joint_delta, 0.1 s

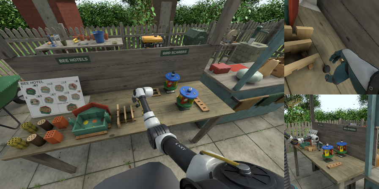R joints 40 -3 61 13 -66 -26, 644 -156 45, 0 0 -100, 90 43 0, 48, tips 15 15 124, 24 78 125, 6 78 125, -10 40 66, -21 39 59. Torso joints 381. Base. Camera 82 -27 689, 70 -22 -68, -30 -95 0

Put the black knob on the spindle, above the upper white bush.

R502502451506545491492t500504500i500495500m500495500l499500500
